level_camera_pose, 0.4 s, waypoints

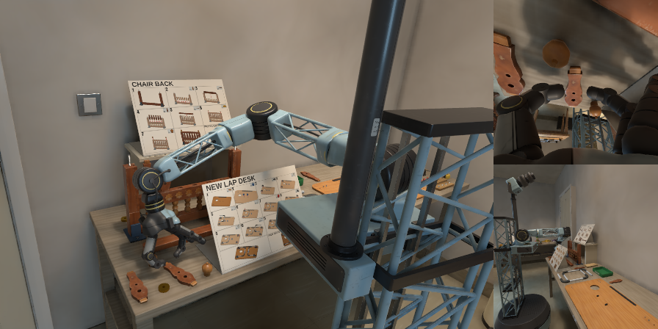R -210 695 905, 28 94 -19, 61 -2 79, 37, tips 0 -31 158, 30 125 156, 0 29 160, -30 125 157. Base. Camera 1469, 2 35 93, 100 -6 0
R448674476528594481561498579037t500500500i500500500m500500500r500500500 B500500500

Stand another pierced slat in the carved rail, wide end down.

R448681476528594481561498579037
